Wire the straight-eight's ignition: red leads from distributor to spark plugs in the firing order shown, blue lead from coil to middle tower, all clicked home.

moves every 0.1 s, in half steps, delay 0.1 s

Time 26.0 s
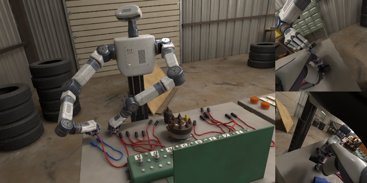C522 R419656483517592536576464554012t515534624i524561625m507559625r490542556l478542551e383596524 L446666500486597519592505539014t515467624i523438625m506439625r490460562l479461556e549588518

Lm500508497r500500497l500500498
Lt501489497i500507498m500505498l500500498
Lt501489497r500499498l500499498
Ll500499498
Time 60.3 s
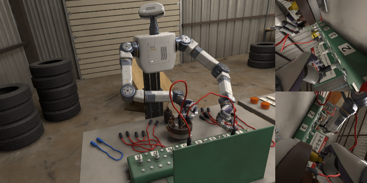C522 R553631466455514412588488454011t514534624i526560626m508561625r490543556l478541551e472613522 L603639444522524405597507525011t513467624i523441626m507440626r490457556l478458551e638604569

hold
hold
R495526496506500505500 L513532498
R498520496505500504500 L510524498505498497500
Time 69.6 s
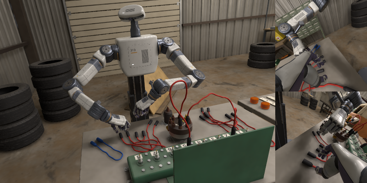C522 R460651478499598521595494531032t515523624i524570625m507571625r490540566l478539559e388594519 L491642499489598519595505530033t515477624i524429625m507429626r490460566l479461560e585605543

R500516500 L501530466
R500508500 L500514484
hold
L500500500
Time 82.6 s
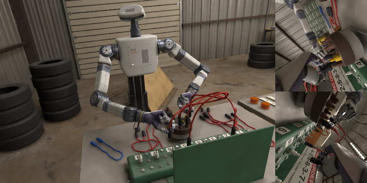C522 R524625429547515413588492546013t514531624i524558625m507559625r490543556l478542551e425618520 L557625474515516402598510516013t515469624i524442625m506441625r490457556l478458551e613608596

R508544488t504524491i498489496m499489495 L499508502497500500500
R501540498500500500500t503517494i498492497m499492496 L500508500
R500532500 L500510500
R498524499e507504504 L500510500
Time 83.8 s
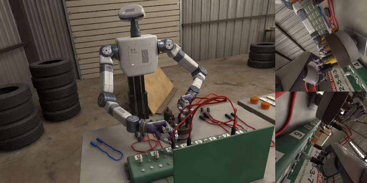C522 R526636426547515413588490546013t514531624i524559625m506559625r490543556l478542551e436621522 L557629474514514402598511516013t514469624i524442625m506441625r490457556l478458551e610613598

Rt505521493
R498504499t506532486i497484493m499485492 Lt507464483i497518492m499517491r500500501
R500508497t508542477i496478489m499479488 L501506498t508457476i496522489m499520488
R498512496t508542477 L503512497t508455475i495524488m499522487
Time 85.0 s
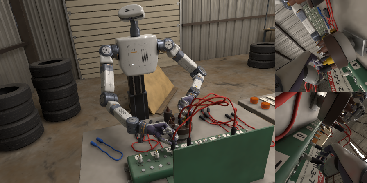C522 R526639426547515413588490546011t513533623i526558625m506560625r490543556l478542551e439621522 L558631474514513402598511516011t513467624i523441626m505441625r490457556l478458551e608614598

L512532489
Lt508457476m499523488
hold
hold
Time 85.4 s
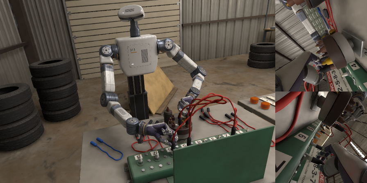C522 R526639426547515413588490546011t511533623i526558625m504560626r490543556l478542551e441622523 L557632474514514402598511516011t513467624i523441626m506440625r490457556l478458551e608614597

hold
hold
R495524490502502504500 L509520492504498498500
R498514493500502503500 L505510494503498500500
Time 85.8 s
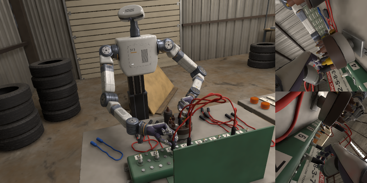C522 R526639426547515413588489546011t511533623i526558625m504560626r490543556l478542551e441622523 L557632474514514402598511516011t513467624i523441626m506440625r490457556l478458551e608614597

R500502497 L503502497501498498500
R501494498499500502500 L500494497500500500500
R501492498 L498492499
hold
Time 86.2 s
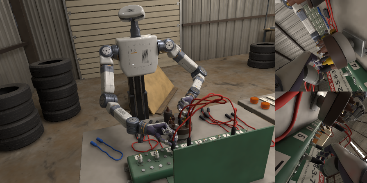C522 R526639426547515413588490546011t513533623i527558625m505559625r490543556l478542551e439623524 L557631474514514402598511516011t514467624i524441626m507441625r490457556l478458551e609614598

L500494500498500499500
hold
hold
Rt503523491i495489496m500488495 Lt502476491i498513496m499512495
Rt499500500i500499500m500499500 Lt499500500i500501500m500501500
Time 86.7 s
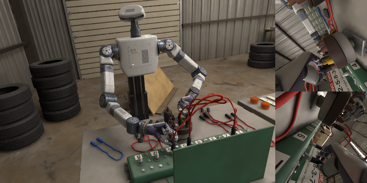C522 R526639426547515413588490546011t513533623i527558625m505559626r490543556l478542551e438623524 L557631474514514402598511516011t515468624i524441626m507441625r490457556l478458551e609614598

Rt500498500i501502500m500502500 Lt500502500i500498500m500498500
Rt500496500i501504500m500504500 Lt499504499i499496499m500496499
Rt500491499i500511499m500510499r500499502l500499501 Lt499505499i500493499m500492499r500501502l500501501
Rt501490500i498512499r501497503l501497503 Lt499504500i499494500m500494500r500503503l501503503
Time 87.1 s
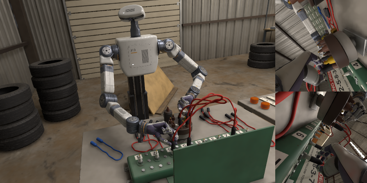C522 R526638426547515413588490546018t513529624i527562626m505562626r490543556l478542551e438622524 L557630474514513402598511516018t515471624i524438625m507438625r490457556l478458551e609614598

Rt501495501i497508500m501506500r500498506l501498505 Lt500501500i500496500r500501505l501502505
Rt501499501i497502500m501502500r500499504 L500504500t500499501i500499500r500501503
Rr500500503l500500502 Lm499500500r500499505l500500502
Rt501501500r500500502l500500502 Lr500501505l500499503
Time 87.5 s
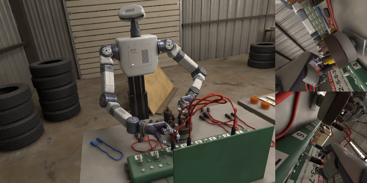C522 R526638426547515413588490546034t514522624i524571625m506570625r490540562l479539556e439622524 L557630474514514402598511516025t515473624i524433625m507433625r490459561l479461555e609614598

R498496506502500501500r500500502 L498498509l500500503
R492488512504500501500r500500502 L496492523503500500500r500501503
R483478525512502505500r500500502l501500502 L493482544506500500500
R473468540520502507500r500500502 L488474562507500501500l500500501
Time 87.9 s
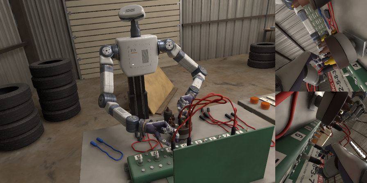C522 R525637427547517413588490546033t515523624i524571625m506570625r490540564l478539557e437623524 L557629477514515402598511516024t515473625i524433625m506434625r490460566l478461558e609613600

R466468550528502511500r500500502e389458472 L486470573509500502500
R462476552532502512500l500500501e394446466 L486470576509502502500
R460490548535502512500e409444470 L485468577510502501500
R462500544536502510500 L484468576514502502500
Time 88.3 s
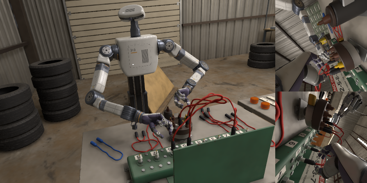C522 R519632436543535417590489542033t515523624i524571625m506570625r490540566l479539559e418616520 L555624491513521403598511516024t515473625i524433625m506434625r490460566l478461559e615606608

R464506541538502512500 L476464561521502503500
R463508539538504512500 L465468536530502505500
R463510536536504513500 L461474508539502505500
R461512535536504513500 L461484487544504507500e531448407
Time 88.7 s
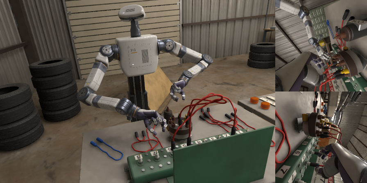C522 R511634445538557427592486537033t515523624i524571625m506570625r490540566l479539560e407610518 L550618501512535407598510516024t515473625i524433625m506434625r490460566l478461559e623594610

R464512535536502513500 L462492477544506507500e515464404
R464510538536502513500 L460496476544506507500
R466508539535502512500 L462500477544504507500
R464510538536504513500 L462504477544504507500
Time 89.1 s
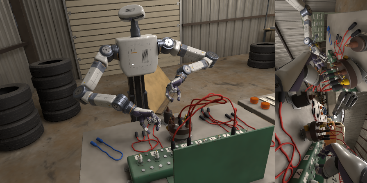C522 R504637453532575442594485532033t515523624i524571625m506570625r490540566l479539560e402606518 L542618498508561421598509516024t515473625i524433625m506434625r490460566l478461559e626586592

R463510536536504513500 L462510474544504507500
R462512534535502515500 L462516474544506507500
R464512535533502513500 L463520473544504507500
R464512535535502512500 L464524474544504507500
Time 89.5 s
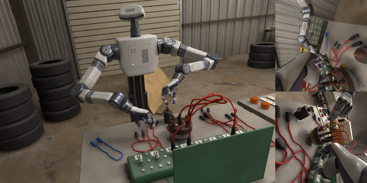C522 R497639460524589460595486527033t515523624i524571625m506570625r490540566l479539560e398603518 L535621494503581442598507516024t515473625i524433625m506434625r490460566l478461559e623585575

R464512538535504512500 L463526475544504507500
R464512535536504513500 L465530477543504506500
R464512535535502515500 L463534475543504506500
R464514535536502513500 L464538474544504507500
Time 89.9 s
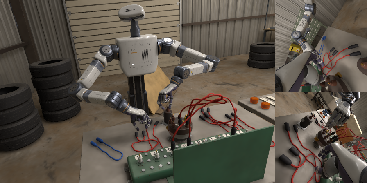C522 R490642468516597482597488521033t515523624i524571625m506570625r490540566l479539560e395601518 L528627491499595467599506515024t515473625i524433625m506434625r490460566l478461559e616585561

R467520532535502512500 L467542474544504507500
R472528526535504512500 L467546474543504506500
R480536520533502513500 L467548474543504506500
R488546511532502512500 L467550474542504507500
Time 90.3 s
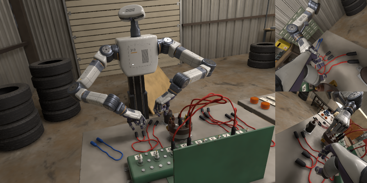C522 R484646475508600504598491517033t515523624i524571625m506570625r490540566l479539560e394600518 L521635487495600496599505514024t515473625i524433625m506434625r490460566l478461559e605589549

R495546503526502510500 L473546479536502505500
R497538500519502509500 L479536484526502504500
R500524500 L488520492514500502500
R500510500504500501500 L494508498507500501500
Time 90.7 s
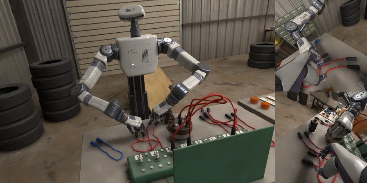C522 R482654477502598521599495515033t515523624i524571625m506570625r490540566l479539560e400602516 L515643484492598519599506513024t515473625i524433625m506434625r490460566l478461559e592593540

hold
hold
R500500500
R500502503t500501500
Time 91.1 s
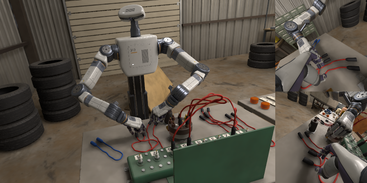C522 R482655477502598522599494515033t515523624i524571625m506570625r490540566l479539560e400602516 L515643484492598520599505513024t515473625i524433625m506434625r490460566l478461559e591593539

R499508510499500502500t500507499i499497500m500497499r500500499l500500499
R497516519t500501500i499500500m501500500r499500500l501500500
R493526529497500500500t501508499i499496500m500496499r500500499l500500499
R491536535t500498500i501500500m500501500r500500501l500500501
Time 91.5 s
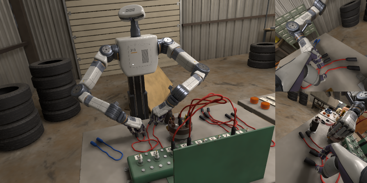C522 R482657479502598521599495515028t515526624i523569625m506569625r490540566l479539559e400603517 L515643484492598520599505513024t515473625i524433625m506434625r490460566l478461559e592593539

R495538527i501500500
R497536516m500502501e495506509
R500528503498500499500
R500524500
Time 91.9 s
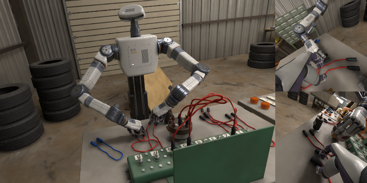C522 R481664484502598520599495515030t515525624i524569625m506570625r490540566l478539560e397605520 L515643484492598520599505513024t515473625i524433625m506434625r490460566l478461559e592593539

hold
hold
hold
R502504501t500502501i500497500m500496500
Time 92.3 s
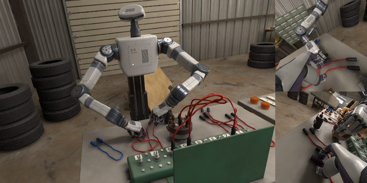C522 R481666483503598519599494515030t515525624i524569625m506569625r490540566l478539560e398606521 L515643484492598520599505513024t515473625i524433625m506434625r490460566l478461559e592593539

Rt500504501i500496500m500495500
Ri500496500m500495500
Rt500506500i500495500m500495500
R502504501t500507499i500495500m500495500
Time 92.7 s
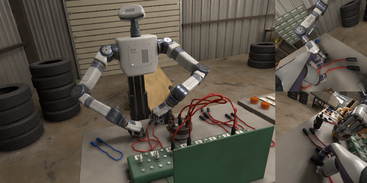C522 R481665483502598519599495515023t515526625i524565625m506564625r490540566l478539560e398606520 L515643484492598520599505513024t515473625i524433625m506434625r490460566l478461559e592593539

Rt500507499i500495500m500495500
Rt500506500i500495500m500495500
Rt500501500i499499500m500499500
Rt501508498i499497499m500497499r500500498l501500499
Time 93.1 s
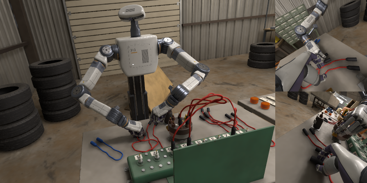C522 R482665483503598519599494515015t515530625i524561626m506560626r490540566l478539560e398606520 L515643484492598520599505513024t515473625i524433625m506434625r490460566l478461559e592593539

Rt501515495i499495498m500495497r500500497l501500497
Rt502518494i499492497m500493496
Rr500500497l501500497
Rt502517494i498490497m499491496r500500497l501501497
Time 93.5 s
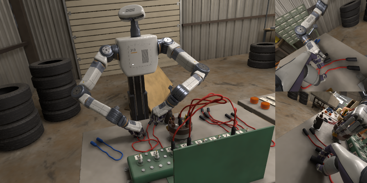C522 R482666483503598519599494515013t515532624i524561625m506560625r490540564l479539557e398606520 L515643484492598520599505513024t515473625i524433625m506434625r490460566l478461559e592593539

R498494499 Lt500504500i500497500m500496500
R498480499r500500497l500500498
R488464495501496496500t501514495i499492497m500492497l500500498 Li500497500
R468452488503490487500t501512497i499493498m500494498r500501497l500500498
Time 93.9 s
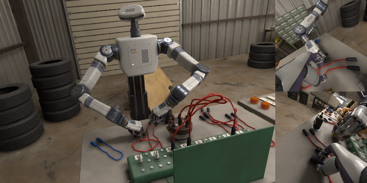C522 R481664483502598520599494515013t515532624i524561626m506559625r490540560l479540554e398605520 L515643484492598520599505513031t515476625i524431625m506430625r490460566l478461559e592593539

R448456481506484478500r500501497l500501498 L493502499
R435474474510478474500i499494498l500501498 L478506494
R430492473510476471500t502515496i499493498m500493497r500501498 L451512486
R429500472510476471500t502516495i499492497m500492497l500501499 L424520478e443504465
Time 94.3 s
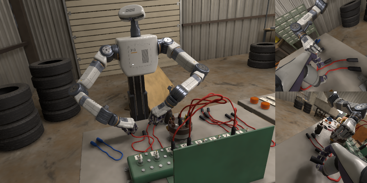C522 R472657480513596524595480526013t515532624i524560625m506559625r490541557l479541552e394603521 L513644484492598520599505513032t515477625i524430625m506430625r490460566l478461559e590593539

R439502476508480475500t502515496i499493498m500493497r499501499 L406528473500498500500
R456500483506486484500t501513496r499502499 L408536475
R475500489504490490500i498494498 L431542482
L464542490
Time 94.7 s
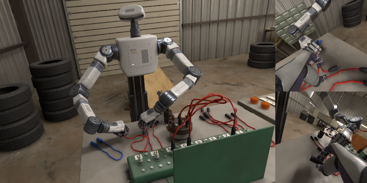C522 R462657476525592531587465535013t515532625i524560626m506559626r490542556l478541551e395603520 L496650479492598521599505514032t515477625i524430625m506430625r490460566l478461559e578595533

R498500499 L490532496
L500518500
hold
hold
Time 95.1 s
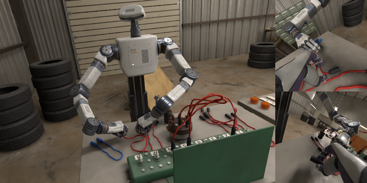C522 R461656476525592531586464537013t515532624i523560625m506559625r490543556l478541551e396603519 L493655479492598520599505514032t515477625i524430625m506430625r490460566l478461559e571598532

hold
L502506510500504500500t500506500i500494500m500494500
L501514520500508500500
L503528532500514500500
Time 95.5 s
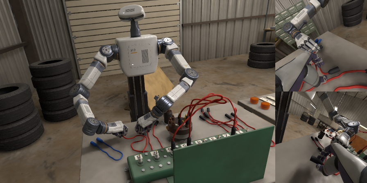C522 R461657476525592531586464537013t515532624i523560625m506559625r490543556l478541551e396603519 L493656479492598520599505513038t515479625i524427625m506427625r490460566l478461559e572598532

L504536535500516500500
L503538530500512500500
L501534514500506500500
L500530506
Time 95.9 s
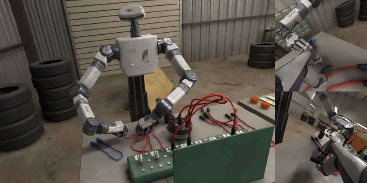C522 R461657476525592531586464537013t515532624i523560625m506559625r490543556l478541551e396603519 L494662485494598521600505505044t514482625i524424625m506424625r490460566l478461559e572601534

L500524500500502500500
L500514500
hold
hold
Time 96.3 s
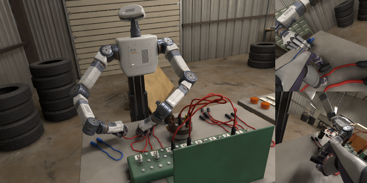C522 R461656476525592531586464537013t515532624i523560625m506559625r490543556l478541551e396603519 L494665485494598521600505504044t515483625i524424625m506424625r490460566l478461559e570603535

hold
L494504500t500493500i500505500m500505500
L490504499
L489504501i500505500m500505500
Lt500494500i500505500m500505500
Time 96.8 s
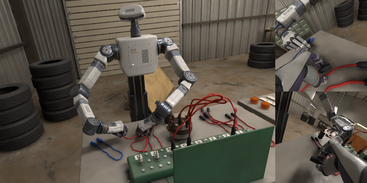C522 R461657476525592531586464537013t515532624i523560625m506559625r490543556l478541551e396603519 L493665485494598521600505504036t516479625i524428625m506428625r490460566l478461559e570603535

Lt499495500i500505500m500505500
Lt499495500i500505500m500505500
Lt499494499i500505500m500505500
Lt499493499i500505500m500505500
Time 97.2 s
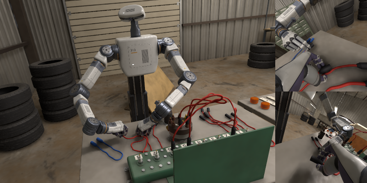C522 R461656476525592531586464537013t515532624i523560625m506559625r490543556l478541551e396603519 L493665485494598520600505504025t515475625i524435625m506434625r490460566l478461559e569603535

Li500505500m500505500
Lt500495500i500506500m500505500
Lt500495500i499500500m501500500
Lt500494500m500499500
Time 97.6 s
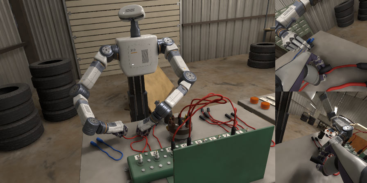C522 R461657476525592531586464537013t515532624i523560625m506559625r490543556l478541551e396603519 L492665485494598520600505504019t515473625i524439626m506438626r490460566l478461559e569603535

Lt500492499
Lt500492499
Lt500492499
Lt500494498i500503499m500502499
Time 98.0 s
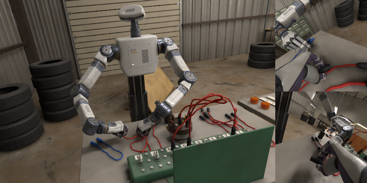C522 R461656476525592531586464537013t515532624i523560625m506559626r490543556l478541551e396603519 L493665485494598520600505504019t515470625i523436626m506436626r490460566l478461559e569603535

Lt500488496i500507498m500506498r500500498l501500499
Lt501482494i499510497m500509497r500500497l501500497
Lt501479493i499511497m500509496
Lr500500497
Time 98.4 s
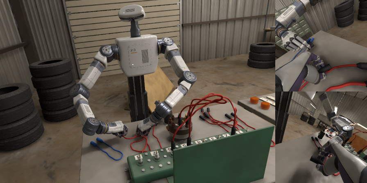C522 R461657476525592531586464537013t515532624i523560625m506559626r490543556l478541551e396603519 L493666485494598521600505504015t516468625i524438625m506439625r490460564l479461557e569603535

Lr500500497l500500498
Lr500500497l501499498
R500498500 Lt502479493i498509497m499508497r500500497l501499498
R496490507496502499500t502518494i499491497m499491496 L502494507496500499500t502473490i498512496m499510496r500500497l500499498e519494503
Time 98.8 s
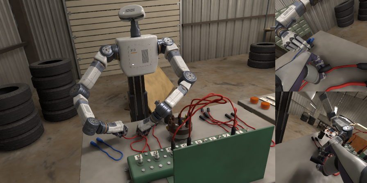C522 R461657476525592531586464537013t515532624i523560625m506559626r490543556l478541551e396603519 L493666485494598521600505504014t515468625i524439625m507439624r490460561l479460555e569603535

R494476516490502496500 L504484517490500499500t502472489m499511496l500500498e537492509
R488456529478504494500m500490496 L508464531483498498500t502474490m500510496r500499497l500500498
R486440541471504490500 L511446545474498499500t502481493i498509497m500508497l500499498
R484438539462506488500t502519494e412460558 L520436547467498498500
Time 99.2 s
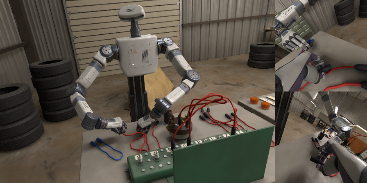C522 R460651479527594522586466538013t515532624i524560625m506559626r490543556l478541551e390602523 L494662489495599513600505504012t514466624i525439625m507438625r491460558l479460552e575602536

R489448525461506487500m499490495e425458551 L527438542464498498500r499499499
R492462506459506486500t502522492i498489496m499488494 L536446526463498497500
R494472492459506486500t502519494i498491497m499489495 L542452513462498498500
R495478488458506487500t502518494m499490495 L547456504460498497500r500498499
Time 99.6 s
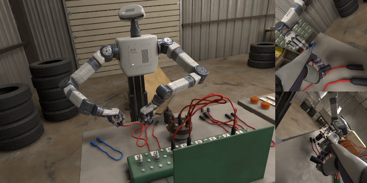C522 R458642482535594496585470544013t515532624i524560625m506559626r490543556l478541551e376595534 L499650494496599489600504504013t514466624i524439625m507438625r490459556l478458551e591597542

R495480488458506487500 L548460503462498498500
R495482488458506487500 L547460501462498498500
R496482486459508486500t502519493 L548462500460498497500
R499484483459508486500t502518494i499491497m500491496 L548462500461498495500
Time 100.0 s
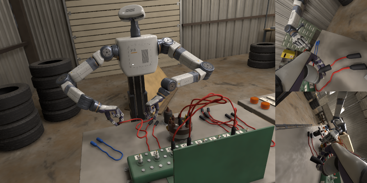C522 R457638479541586469585476548013t515532624i524560625m506559625r490543556l478541551e369591541 L509642494497593463600505505013t514466624i524439625m507438625r490457556l478458551e603594550

R499484480458506487500 L548464500461498495500
R499484477458506487500 L548462500461498495500
R503482476458506487500 L548462500460498497500
R508482470458508487500 L548464500460498497500
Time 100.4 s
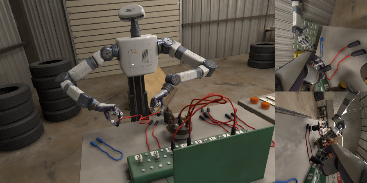C522 R457634474546570446585483549013t515532624i524560625m506559626r490543556l478541551e366590547 L518634492500580441600504505013t514466624i524439625m507438625r490457556l478458551e612593560

R512484465458506487500e510532519 L547464498460498497500
R520484451458506487500e522546509 L543466493460498497500
R528484434461506487500 L542470486460498497500
R543482415465506488500 L537474476460498497500
